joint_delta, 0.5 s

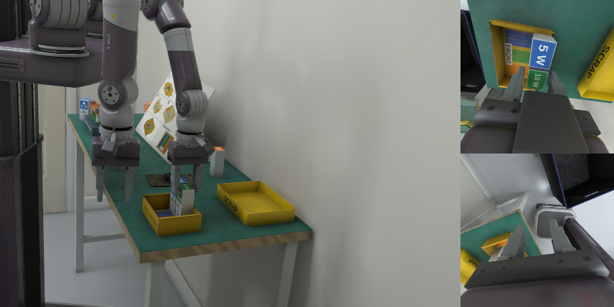R joints 45 22 64 94 -32 0 -118, 236 -368 945, -1 1 -100, -97 -26 1, 47. L joints -48 74 11 68 0 27 163, 375 -165 891, 1 -1 -100, 91 42 0, 47. Torso joints 894. Base. Camera 449 -1311 1367, 2 95 -31, 99 1 10

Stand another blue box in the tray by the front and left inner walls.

R442474514511541496545500 L516396531601503471421503
